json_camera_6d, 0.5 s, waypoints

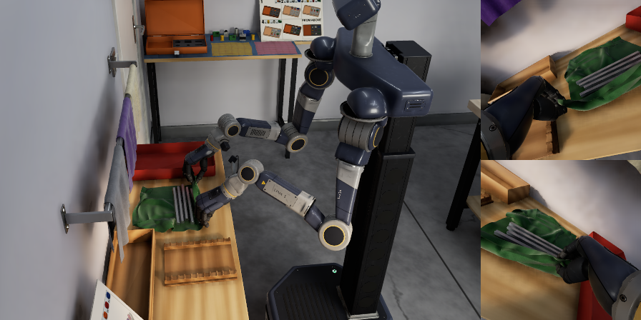R -163 76 1734, -7 92 39, -98 0 -20, 0, tips 14 44 121, 22 54 125, 4 53 124, -13 60 121, -28 52 109. L -113 184 1548, -15 75 64, 96 -3 27, 0, tips 14 -40 125, 22 -51 126, 4 -48 125, -12 -47 121, -28 -49 109. Base. Camera 1057, 1 -84 -54
{"right": {"position": [-0.163, 0.076, 1.734], "rotation": [0.181, 0.396, -0.900, -0.981, 0.004, -0.195], "gripper": 0.000, "thumb": [0.014, 0.044, 0.121], "index": [0.022, 0.054, 0.125], "middle": [0.004, 0.053, 0.124], "ring": [-0.013, 0.060, 0.121], "little": [-0.028, 0.052, 0.109]}, "left": {"position": [-0.113, 0.184, 1.548], "rotation": [-0.224, -0.656, 0.721, 0.962, -0.033, 0.269], "gripper": 0.000, "thumb": [0.014, -0.040, 0.125], "index": [0.022, -0.051, 0.126], "middle": [0.004, -0.048, 0.125], "ring": [-0.012, -0.047, 0.121], "little": [-0.028, -0.049, 0.109]}, "base": [0.000, 0.000, 0.000]}

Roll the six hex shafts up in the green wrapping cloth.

{"right": {"position": [-0.169, 0.059, 1.725], "rotation": [0.157, 0.395, -0.905, -0.984, -0.019, -0.179], "gripper": 0.000, "thumb": [0.017, 0.058, 0.115], "index": [0.021, 0.043, 0.121], "middle": [0.004, 0.049, 0.123], "ring": [-0.013, 0.058, 0.121], "little": [-0.027, 0.051, 0.109]}, "left": {"position": [-0.131, 0.172, 1.537], "rotation": [-0.165, -0.660, 0.733, 0.976, -0.004, 0.217], "gripper": 0.000, "thumb": [0.016, -0.054, 0.120], "index": [0.020, -0.042, 0.123], "middle": [0.005, -0.047, 0.124], "ring": [-0.012, -0.047, 0.121], "little": [-0.028, -0.050, 0.109]}, "base": [0.000, 0.000, 0.000]}
